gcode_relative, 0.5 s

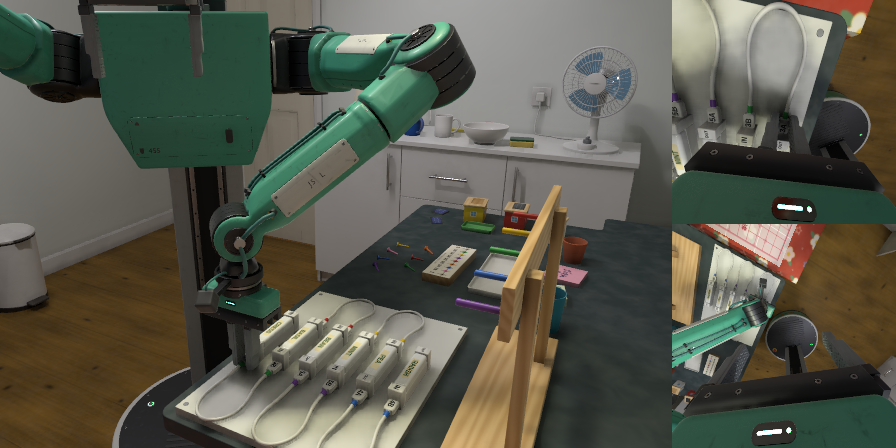R 501 -3 1220, 0 0 -100, 0 -100 0, 110. L 512 93 787, 1 0 -100, -60 -80 -1, 15. Camera 1241 130 1265, -93 13 -34, 14 99 0

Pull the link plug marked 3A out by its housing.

T1 G91 G1 X-0.5 Y0.8 Z0.1
T2 G91 G1 X13.0 Y-8.9 Z0.0 A0.0 B0.0 C0.0 S0.0
